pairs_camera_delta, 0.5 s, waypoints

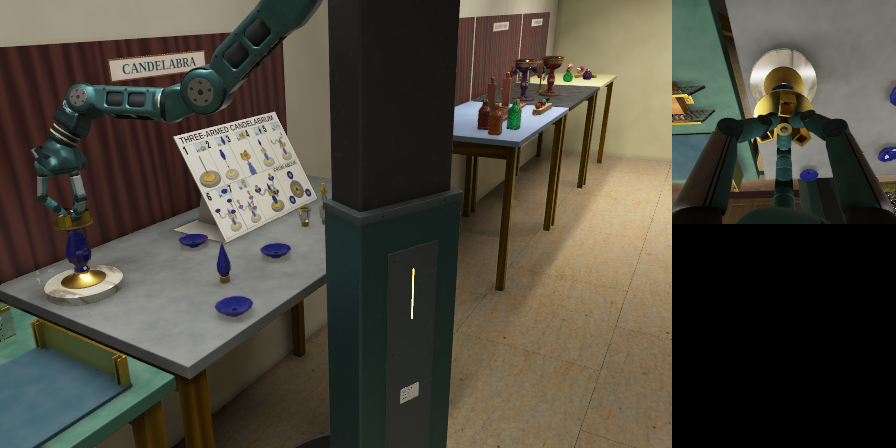R -570 -24 1258, 4 94 34, 91 -18 39, 12, tips 0 -14 152, 12 7 152, -13 7 152. Base. Camera 587, -2 -94 -35

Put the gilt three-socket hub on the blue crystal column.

position x=+0 y=+8 z=+3 grip=-12 thumb thumb_x=+0 thumb_y=+19 thumb_z=-11 index index_x=-26 index_y=-14 index_z=-19 middle middle_x=+26 middle_y=-14 middle_z=-19 | base forward=+0 left=+0 turn_left=+0.0
